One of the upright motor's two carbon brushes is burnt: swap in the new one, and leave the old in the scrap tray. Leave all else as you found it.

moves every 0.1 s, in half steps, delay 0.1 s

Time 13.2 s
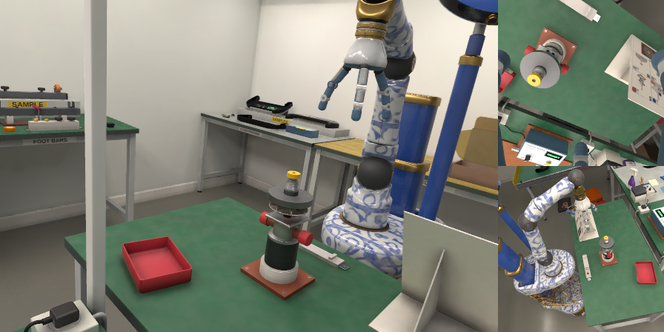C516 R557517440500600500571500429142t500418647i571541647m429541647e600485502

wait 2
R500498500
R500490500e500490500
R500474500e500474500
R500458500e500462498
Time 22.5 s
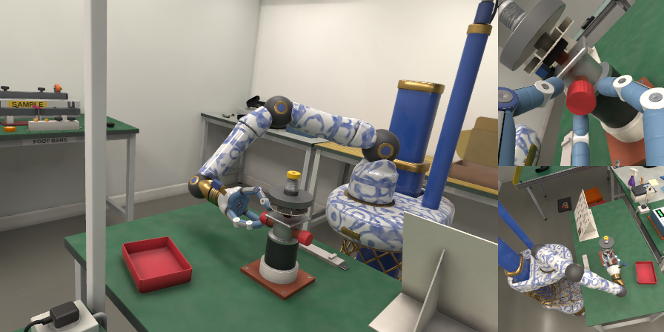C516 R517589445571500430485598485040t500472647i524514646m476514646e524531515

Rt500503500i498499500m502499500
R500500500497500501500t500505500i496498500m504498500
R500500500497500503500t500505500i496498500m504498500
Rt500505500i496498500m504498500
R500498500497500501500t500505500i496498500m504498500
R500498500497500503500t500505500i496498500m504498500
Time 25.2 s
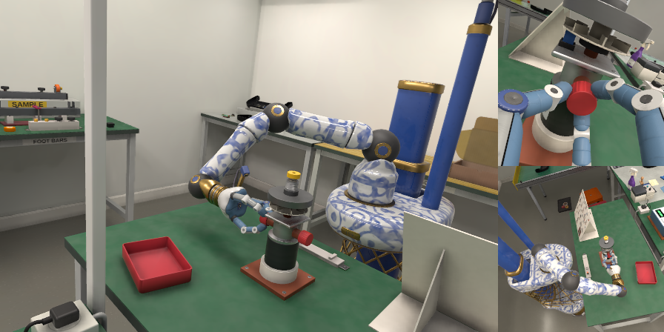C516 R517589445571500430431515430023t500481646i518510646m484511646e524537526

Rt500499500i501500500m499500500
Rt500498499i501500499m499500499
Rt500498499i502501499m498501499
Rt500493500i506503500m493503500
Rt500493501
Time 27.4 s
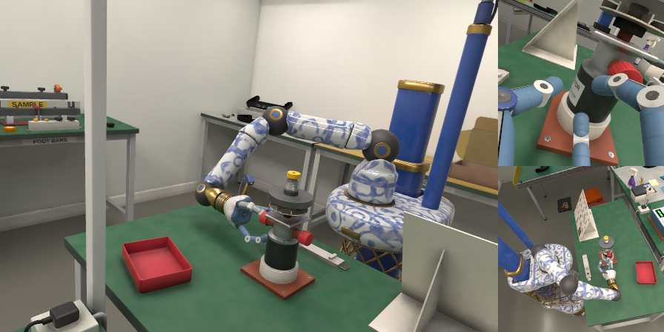C516 R521598452571500430430515430038t500471646i522508645m475515646e524540530

R480500476i501508501
R481488477i504509502
R486478481i507508503
R494472489i509506503
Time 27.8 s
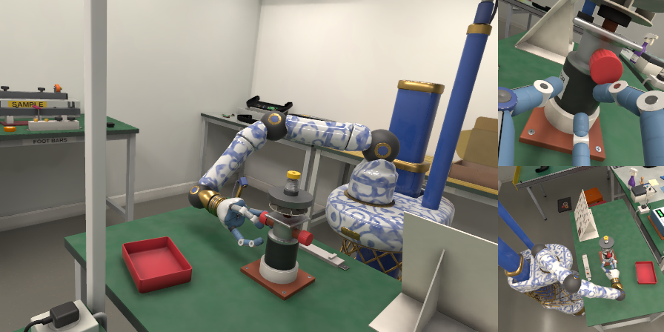C516 R517598448571500430431515430037t500471646i516515644m475515646e523543526

R500470496i509505503
R507472505i509503502
R512478512i508500502
R516486518i506497501
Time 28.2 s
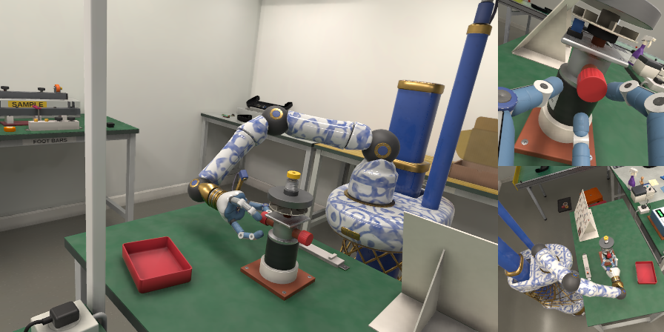C516 R517592448571500430430515430045t500471646i524524647m475515646e524539526

R520496519i503494500
R520506519i500492500
R516516518i497490499
R512524512i494489498
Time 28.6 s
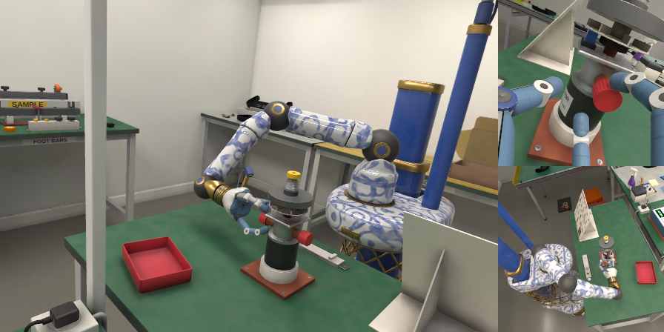C516 R521591452571500429430515430049t500471646i534520648m475515646e525536530

R507532505i491492498
R497532497i491494498
R488528488i491497498
R482518482i494501499
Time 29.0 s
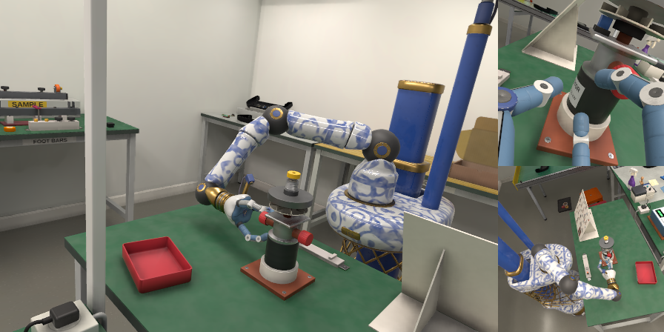C516 R521597452571499430431515430042t500471646i528505646m475515646e524539530

R480504476i497505501
R480492474i500508502
R483482478i505510503
R489474485i509512505
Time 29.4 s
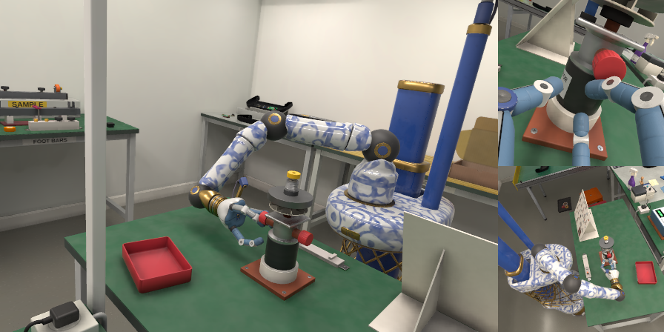C516 R517598449571500430431515430034t500471646i515505642m475515646e523543526

R498470490i513513506
R503470497i518511506
R510476502i521506506
R509484504i518501504
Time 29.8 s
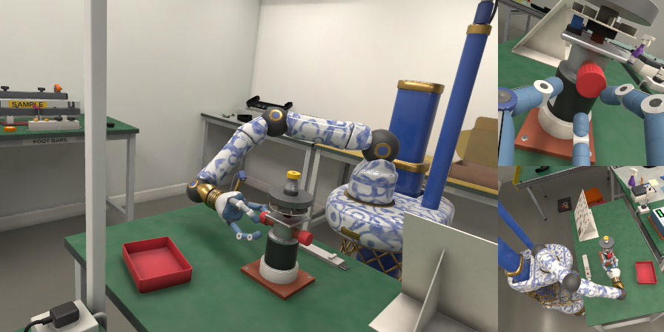C516 R516593448571500429430515430043t500471646i521522646m475515646e523540526

Ri510498502
Ri498495499
R500500500i493494498
Ri493495498
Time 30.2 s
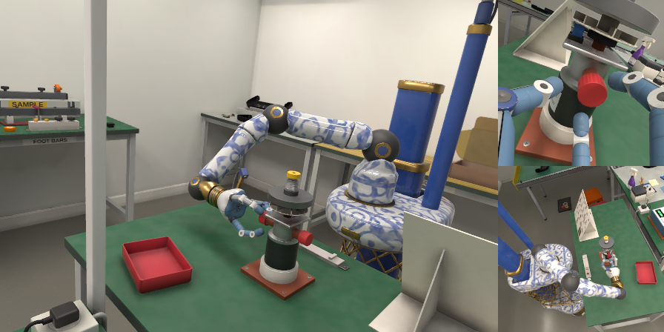C516 R517591448571500430431515430047t500471646i532519648m475515646e524538527

R500494494t500502500i497498499m501499500
R499486487t500506499i491494497m507496498
R498484484510500491500t500514495i481489492m517490493
R498490490528500475500t500521491i473485486m526485486
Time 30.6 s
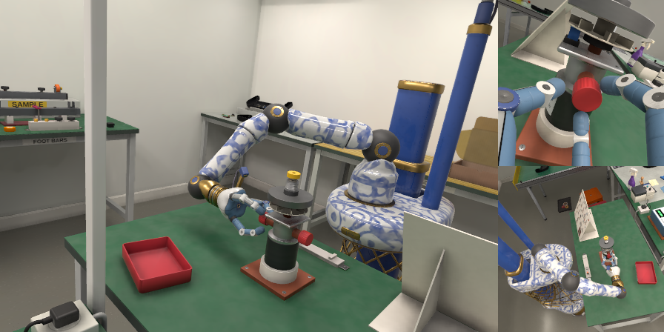C516 R517590446571500430431516430035t500475646i524514646m479512645e524538526

R499498497546500456500t500494502i504502503m494503503
R500500500560500440500t500491503i507504504m491506504
R500498500570500432500t500490503i507505504m490507504
R500498500572500430500t500496501i503503501m495503501
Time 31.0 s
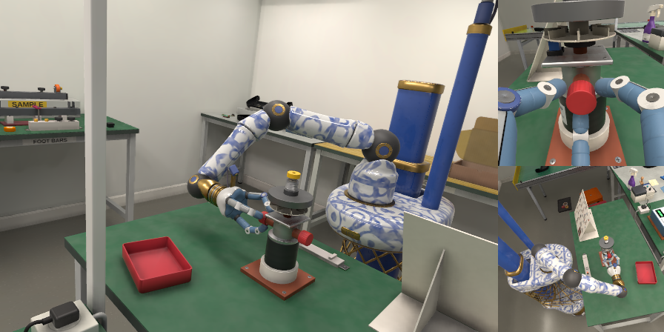C516 R516589446571500430445562444037t500473646i523513647m477513647e524535522

R500500500572500430500t500501500i500501500m500500499
R500500500572500430500i499499499
R500500500573500429500m501499500
R503498499573500429500
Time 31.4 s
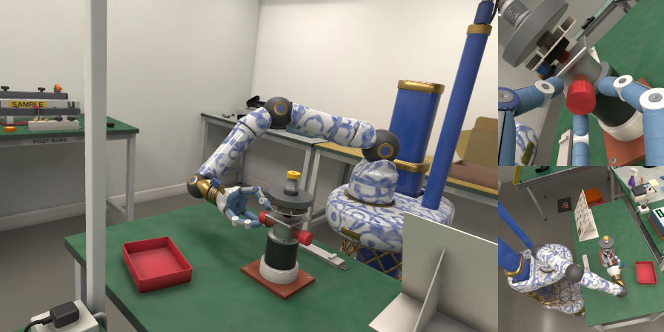C516 R516589446571500430489599489040t500472647i524514647m476514646e524531515

R501498498572500430500
R500500500572500430500
R500500500574500431500
R500500500572500430500
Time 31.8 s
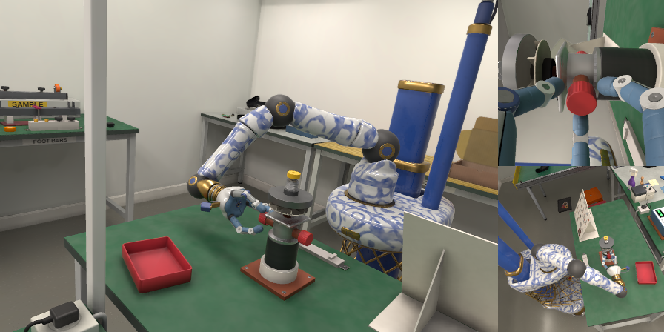C516 R517589446571500430539583540039t500472647i524514647m476514647e524529509

R500500500572500430500e502498486
R500500500572500430500e500500500
R500498500573500429500
R500498500573500429500e500500504
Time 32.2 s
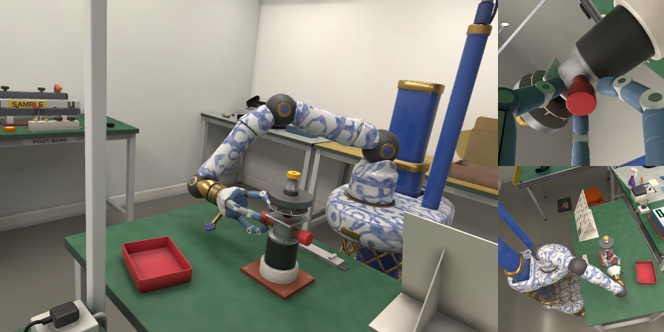C516 R517589446571500430568524569039t500472647i524514647m476514647e525528506

R500500500573500429500
R499500502573500429500
R501500498566500436500
R501498498555500447500
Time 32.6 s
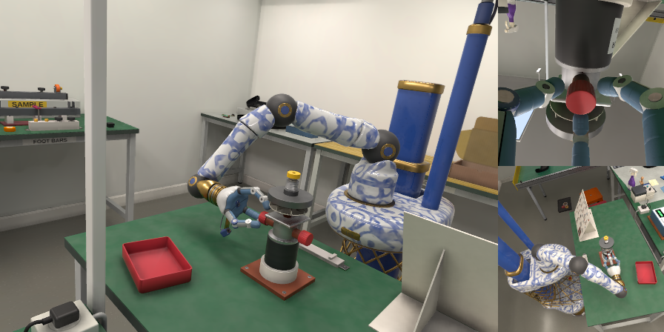C516 R516589446571500430562452562039t500472647i524514647m476514647e525528505

R500498500537500463500
R500500500518498484500
hold
hold
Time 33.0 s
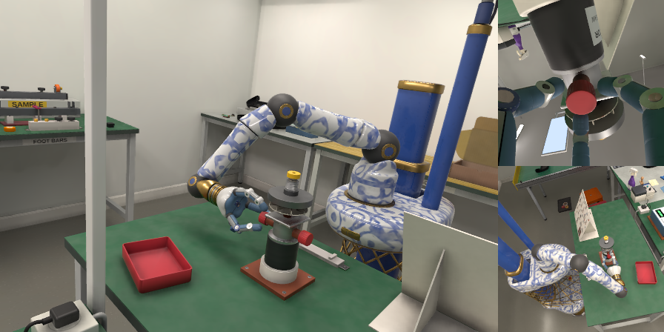C516 R516589446571500430548427549039t500472647i524514647m476514647e525528502

hold
R500500500497500501500t500506500i496498500m505497500
hold
R499502502498500504500t500506500i496498500m505497500
R499502502495500507500t500504500i496497500m505498500
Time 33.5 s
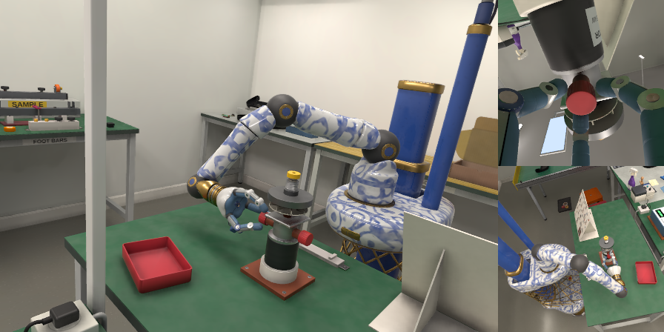C516 R517589446571500430548428550032t500477647i521512647m479512647e525528502

R500500500482502516500t500503499i497498499m504498499
R502500501465500531500t500509496i489494495m512493494
R502500501445500553500t500512494i486492492m516491491
R500500500430500568500
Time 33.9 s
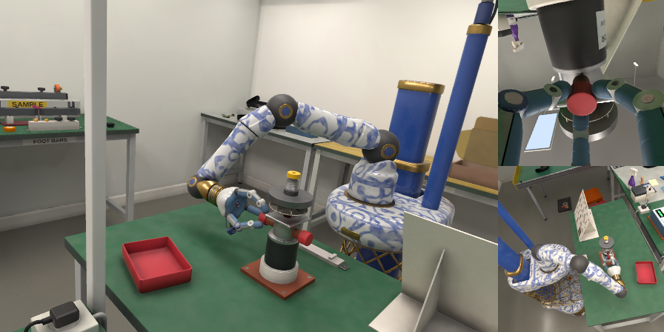C516 R517589446571500430557442558025t500480647i518510646m481510647e525528503

R499500502423500574500t500512494i487492493m517491491
R499500502423500576500t500515493i483490491m521489488
R499500502423500576500t500518491i480488488m524487485e497506533
R501500503421500575500m525487485
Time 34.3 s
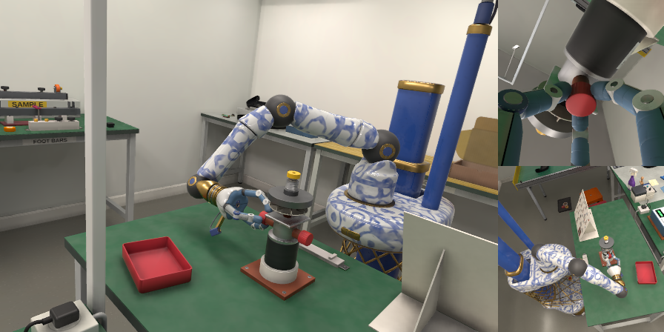C516 R516589446571500430569513571023t500481646i517510645m482509646e524529508

R501500503421500575500t500519490
R500500500421500575500m524488485
R499500502421500575500
R501502503420500577500
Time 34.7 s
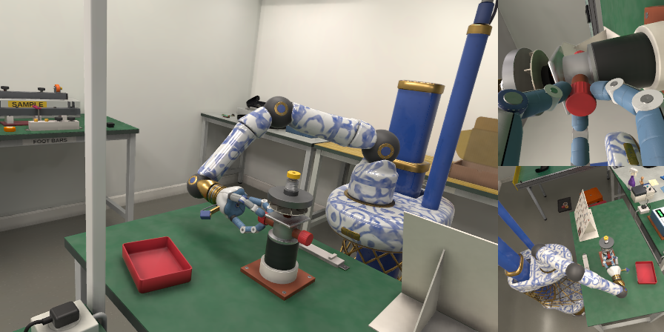C516 R516589446571500430542580543023t500481646i517509645m482509646e524531515

R501500503420500577500
R500498500421500575500i478488487m524486485e500520537
R500500500420500577500
R500500500421500575500
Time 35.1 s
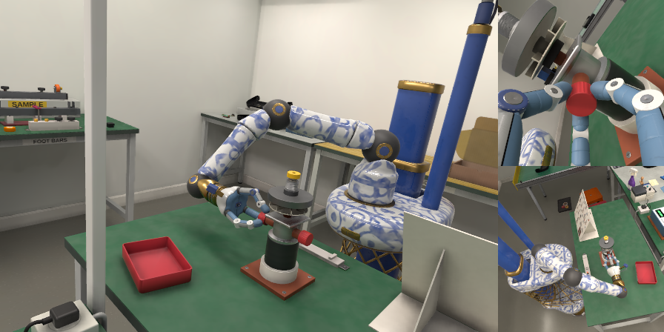C516 R516589446571500430488599488023t500481646i517509645m483510646e524535521

R500500500421500575500
R497500501421500575500
R499500502421500575500
R500500500421500575500
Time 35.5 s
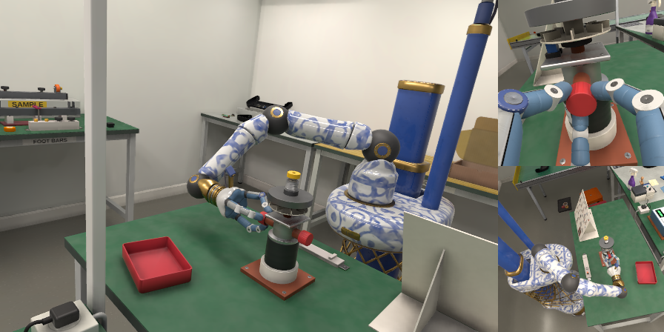C516 R516589446571500430442556441023t500481646i517510645m482509646e524540528

R500500500423500576500
R500500500423500576500e505536530
R500498500421500575500
R499500502421500575500
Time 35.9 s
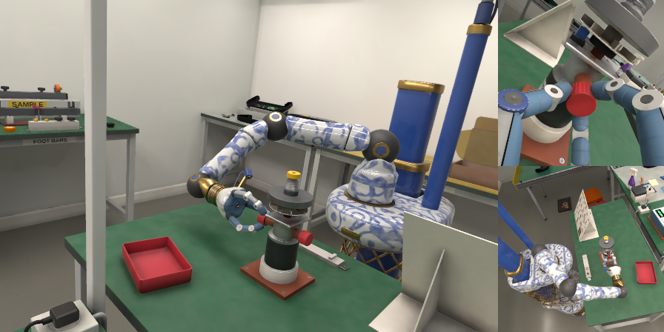C516 R516589446571500430432479430023t500481646i517510645m482509646e525546534

R499500502421500575500
R500498500421500575500
R500500500421500575500
R500500500426500573500
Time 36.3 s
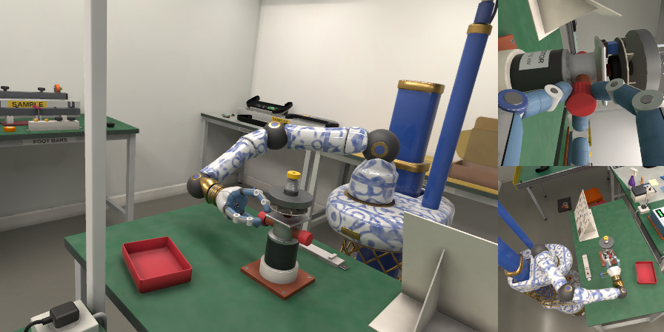C516 R516589446571500430463415463023t500481646i517510645m482509646e526555539

R500500500434500564500
R500500500449498550500
R499500502471500529500i479487487m525487484
hold
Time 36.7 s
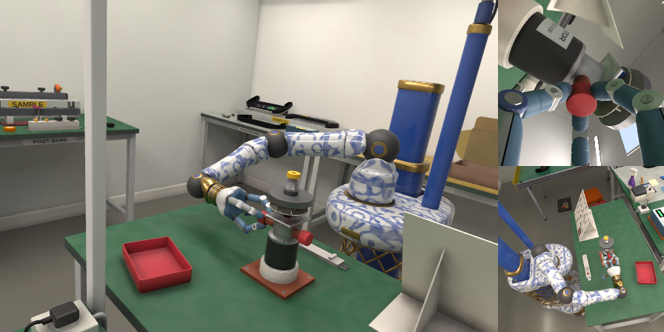C516 R516589446571500430508401508023t500481646i517510645m482509646e528562541

Rt500516492i482489490m522488487
R501500498t500513494i486492493m518490490
hold
hold
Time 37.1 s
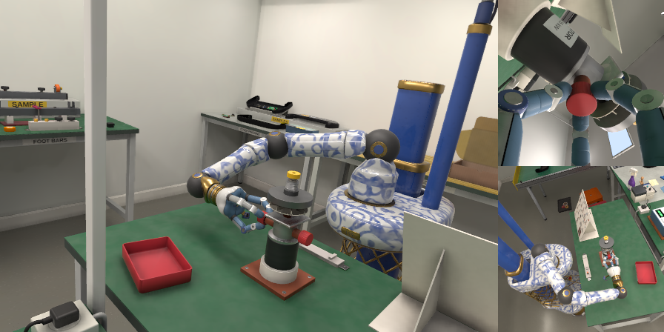C516 R516589446571500429513402512023t500481646i517509645m483510646e528562542

R492500508m517490490
R484498517
R475498524
R471500529
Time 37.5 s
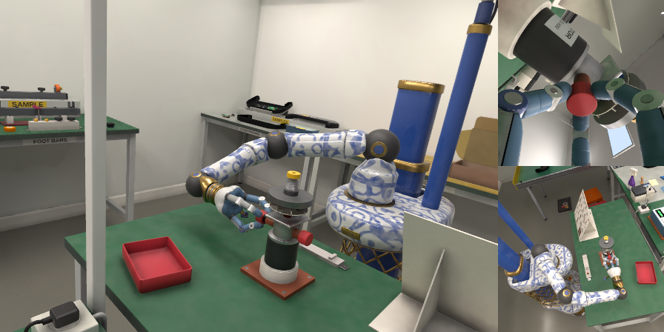C516 R514589448571500429513402512023t500481646i517510646m482510646e528562542

R471500527
R478500521
R488498512
hold
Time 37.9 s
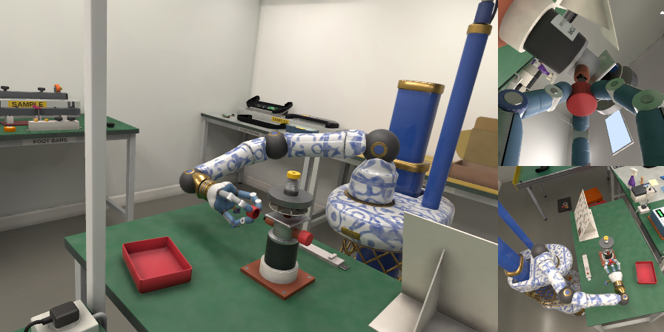C516 R509589454571500429513402512023t500481646i517510646m482510646e528562540

hold
R500500500
hold
R499504502505500504500e502500505
R498508506511500511500
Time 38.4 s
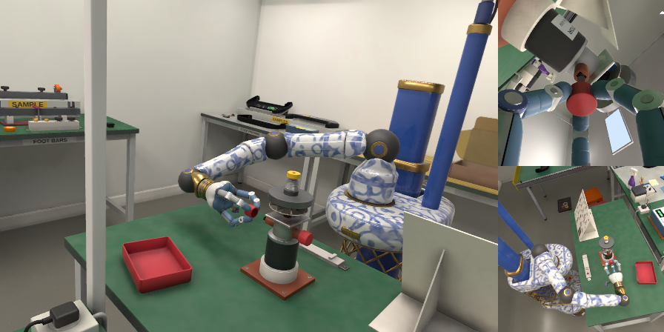C516 R508589454571501430513402512023t500481646i517510646m482510646e528562540

R496512509518500518500
R498516510522500524500
R497518512526500526500
R497518512527500529500
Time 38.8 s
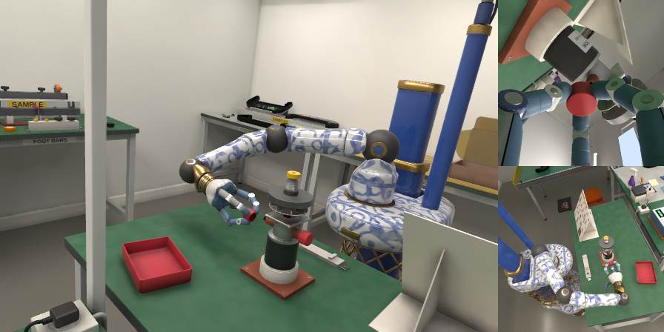C516 R507593456570520431526404499023t500481646i517510646m482510646e528557542

R497518512527500529500
R497518512526500526500
R497518512526500526500
R497518512527500529500
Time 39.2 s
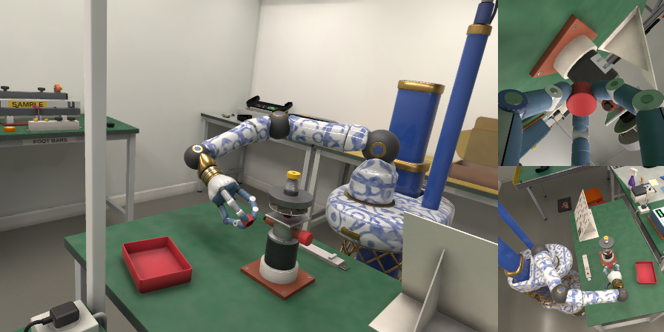C516 R507598459563546437544413481023t500481646i517510646m482510646e528545545

R497518512527500529500
R498518510528500527500
R500520511526500526500
R499518508525500528500
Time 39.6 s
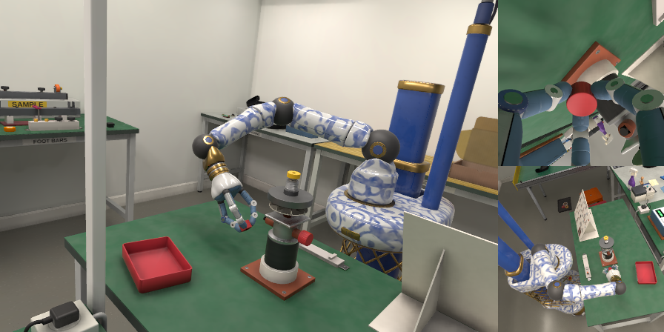C516 R506602461551569449560429465023t500481646i517510646m482510646e530533545

R500520506527500529500
R500520504528500527500
R501522503528500527500
R502522501526500526500e508452466
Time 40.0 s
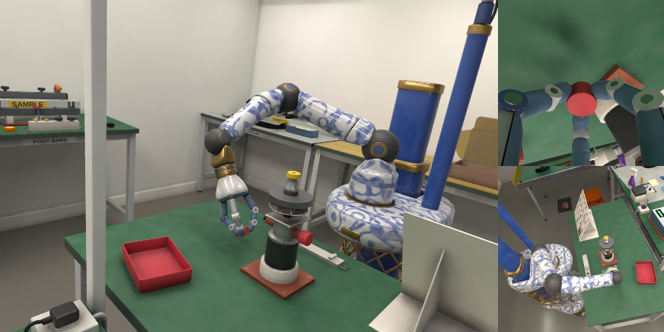C516 R505607463536586464572450453023t500481646i517510646m482510646e532521541

R503522499527500529500e508452460
R502522501527500529500e509450452
R503522499526500526500e510452444
R502520496523500523500
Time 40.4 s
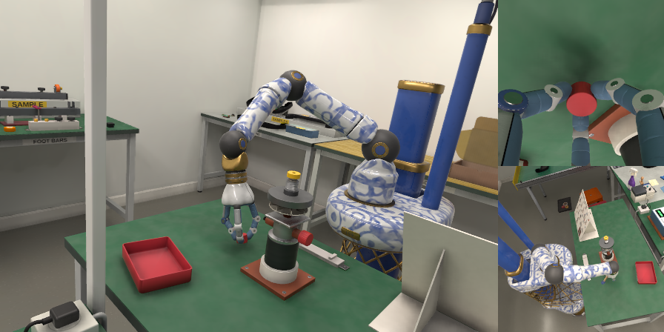C516 R505613464518597482580475445023t500481646i517510646m482510646e534511533

R501516498519500521500
R501514498516500518500
R501512498514500514500
R501510498512500512500
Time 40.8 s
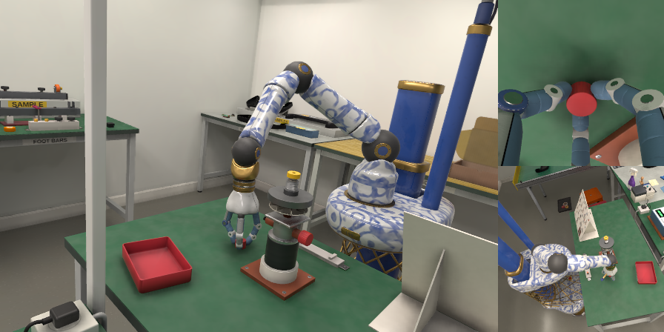C516 R505617464505600496582494443023t500481646i517510646m482510646e535504522

R500506500508500508500
Rt500515492i482490490m520488488
Rt500518491i479488488m523486486
R502504501t500520489i476487485m526484483
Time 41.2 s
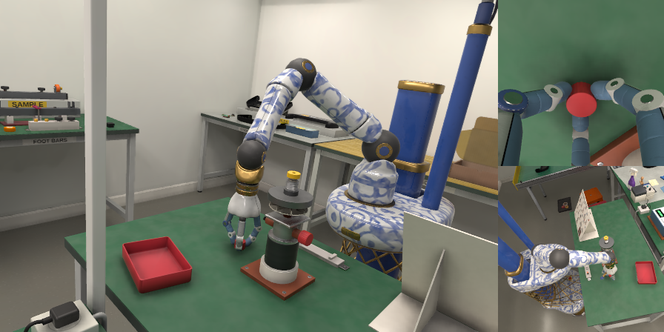C516 R505617464500600500582500443023t500481646i517510645m483509646e536502517

R500500500t500521488i476486484m527484482
Rt500521489i476486485
hold
hold
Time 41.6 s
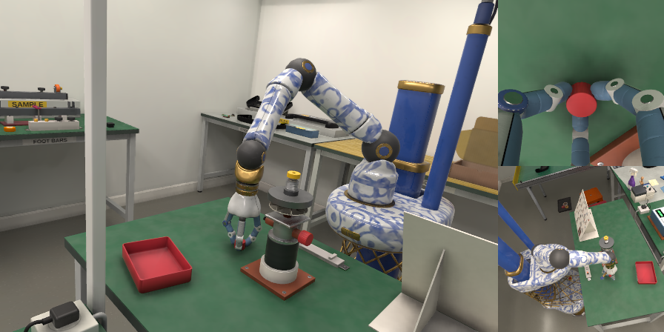C516 R505617464500600500582500443022t500482645i517510645m482509646e536502517

Rt500518491i479488488m523486486
R500502500t500508497i491495496m510494495
R502504501t500499500i500500501m500500501
Ri501500500m499501500
Rt500499500i501501500m499501500
Rt500499499i502501499m499501499
Rt500496500i504502500m497502500
Rt500496500i504502500m497502500
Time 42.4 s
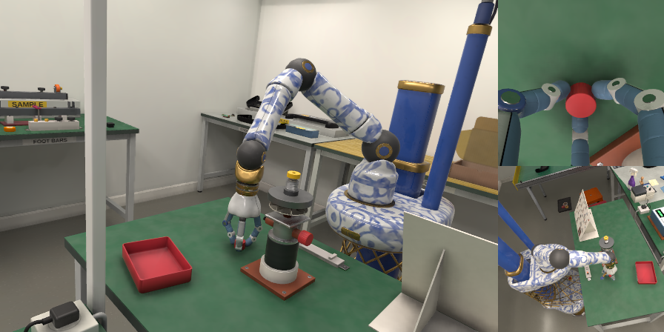C516 R505617464500600500582500443027t500479646i519511645m480510646e536502517

Ri502501500
hold
Rm498502501
hold
R500498500m498502501
R500486500
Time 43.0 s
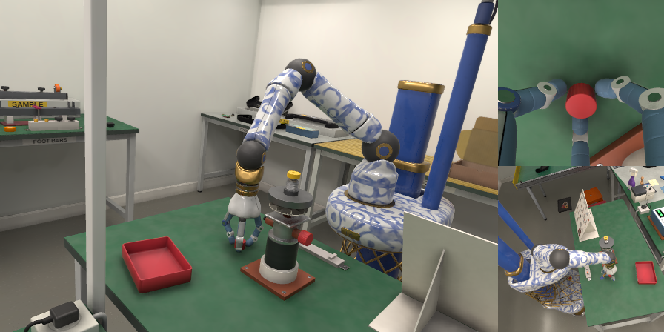C516 R505618464500600500582500443034t500475646i522512645m478512646e536502517

R500470500
R500462500t500499500i501501501
R500462500
R500476500t500498501i501501501
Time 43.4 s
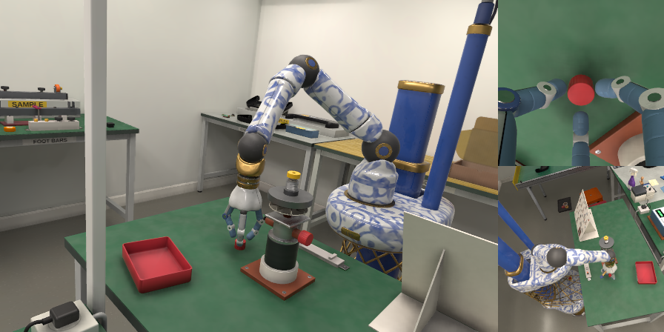C516 R505611464500600500582500443036t500475646i522513646m477513646e538499518

Ri501501501
R500498500
hold
Rt500502500i498499500m501500500
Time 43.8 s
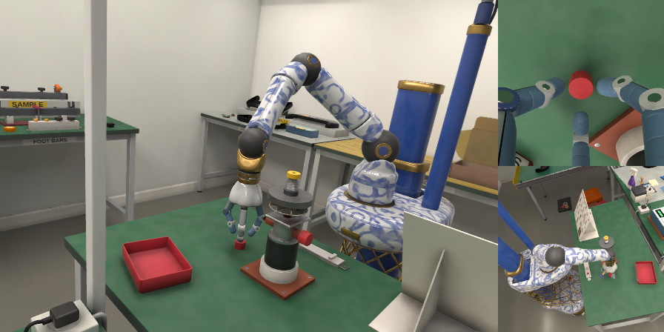C516 R505609464500600500582500443038t500473647i523514647m477513646e540497519

R500490500496502498500t500505500i495497500m504498500
R501476498493504495500t500505500
R499474497488508486500t500505500i495497500m504498500
R500480496482510480500t500505500m504498500
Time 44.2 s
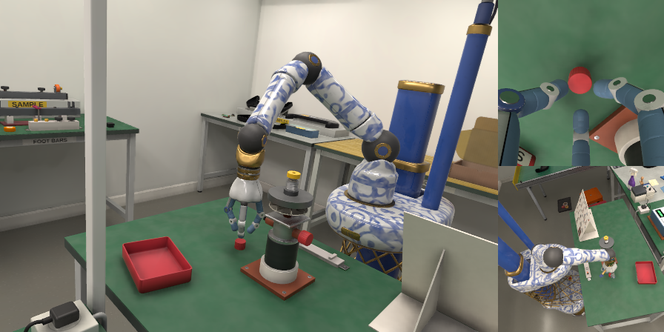C516 R505606463502600497581496442029t500478647i519511647m480512646e540497520

R498484495478514476500t500503500i497498500m504498500
R500486496478514474500t500505498i494496497m505497498
R500486496479514472500t500501500i499499500m501499500
R499486493479514472500t500499500
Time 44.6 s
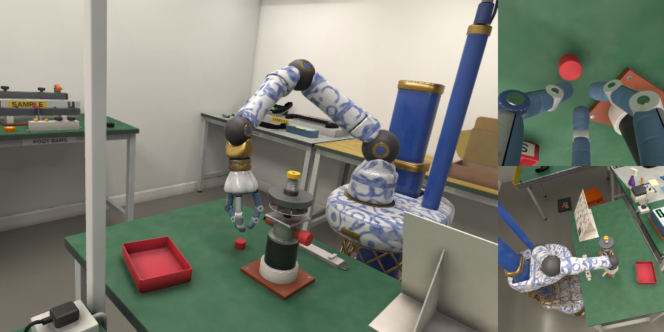C516 R505603462519596481572473436018t500483646i514508646m485509645e538502529

R499484493479514472500m499500501
R500484494482514471500
R500486496482512471500e483550530
R498486495482512471500
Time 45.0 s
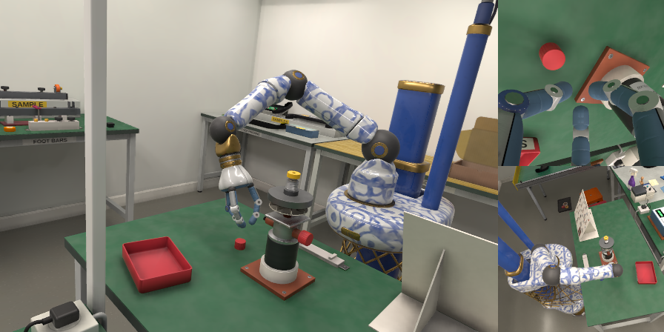C516 R506599460536587465557450435021t500481646i515509647m484509646e535510536

R499486493483512469500
R500488494483512469500
R500488494483512469500
R500486494483510469500
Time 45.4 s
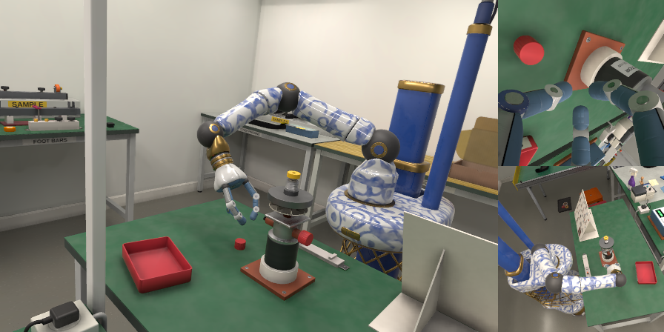C516 R506596458550572451539431438021t500481646i516509647m484509646e531521540

R500486494485510468500
R500488494485508468500
R501488492486508466500
R501488492486508466500
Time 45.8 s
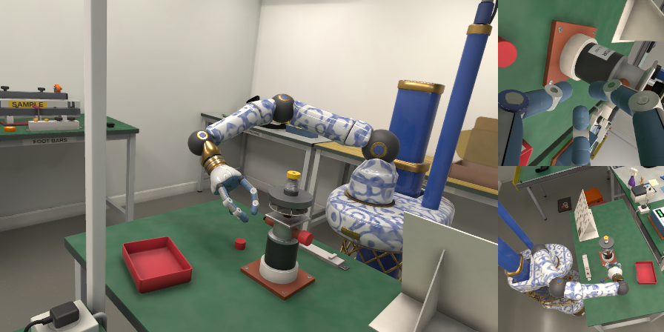C516 R506592457560553440517418445021t500481646i516509647m484509646e529530541

R503490493486506466500
R506492492486504466500
R506494490486504466500
R506494490486504466500
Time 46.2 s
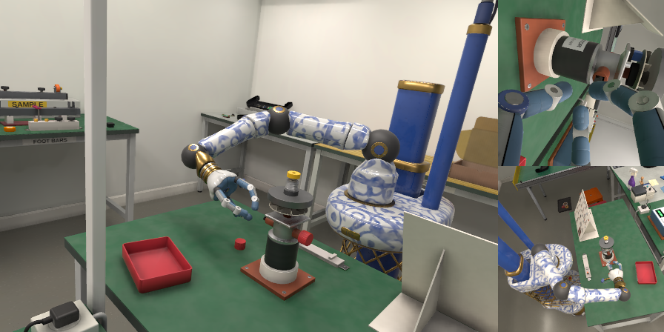C516 R507590455568530433493412453021t500481646i516509647m484509646e527541540

R508498490486504466500
R511502489488502467500
R510502491490502472500
R508502492493500480500
